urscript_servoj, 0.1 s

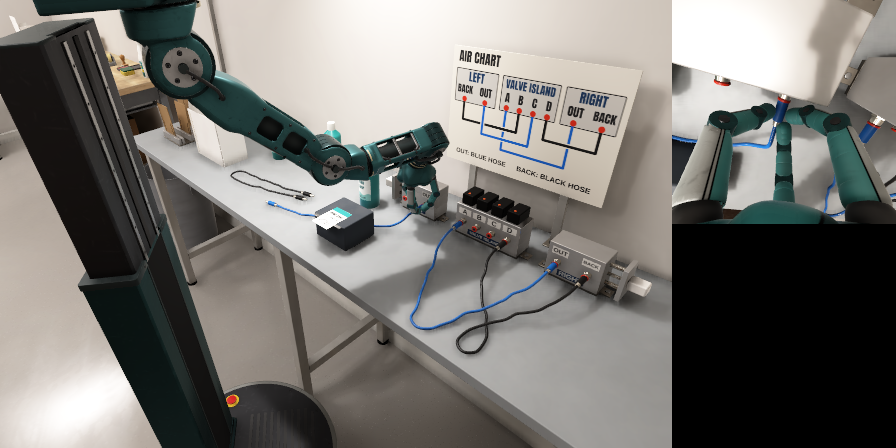R joints -19 39 55 40 -91 84, 557 240 919, 11 5 -99, 41 -91 0, 12, tips 0 -20 153, 10 6 150, -10 6 149. Torso joints 772. Base. Camera 288 -788 1575, 3 83 -55, 99 -8 -7
servoj([-0.3295, 0.6869, 0.9539, 0.7032, -1.5910, 1.4612])
rq_move(235)
set_thumb([0.000, -0.020, 0.153])
set_index([0.010, 0.006, 0.150])
set_middle([-0.010, 0.006, 0.149])
set_torso([0.772])
set_base([0.000, 0.000, 0.0000])

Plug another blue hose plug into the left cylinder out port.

servoj([-0.3282, 0.6844, 0.9538, 0.7015, -1.5928, 1.4616])
rq_move(206)
set_thumb([0.000, -0.021, 0.152])
set_index([0.019, 0.010, 0.153])
set_middle([-0.022, 0.013, 0.154])
set_base([0.000, 0.000, -0.0002])
